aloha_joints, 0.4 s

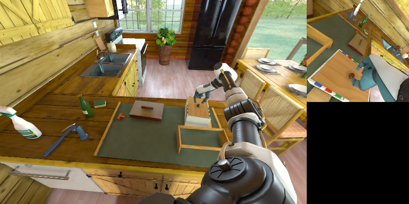R joints 34 66 47 88 -93 -78, 371 -660 1004, 1 0 -100, 73 68 1, 17, tips 15 25 124, 15 70 125, 7 43 74, -10 41 64, -22 39 59. Torso joints 406. Base. Head -36 40. Camera 64 -58 1518, 61 -45 -65, -59 -81 0
[0.595, 1.158, 0.818, 1.530, -1.625, -1.366, 0.17, 0.015, 0.025, 0.124, 0.015, 0.070, 0.125, 0.007, 0.043, 0.074, -0.010, 0.041, 0.064, -0.022, 0.039, 0.059, 0.406, 0.000, 0.000, 0.000, -0.631, 0.699]

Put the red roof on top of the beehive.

[0.592, 1.169, 0.833, 1.543, -1.633, -1.351, 0.17, 0.015, 0.025, 0.124, 0.015, 0.070, 0.125, 0.007, 0.043, 0.074, -0.010, 0.040, 0.066, -0.021, 0.039, 0.059, 0.406, 0.000, 0.000, 0.000, -0.630, 0.699]
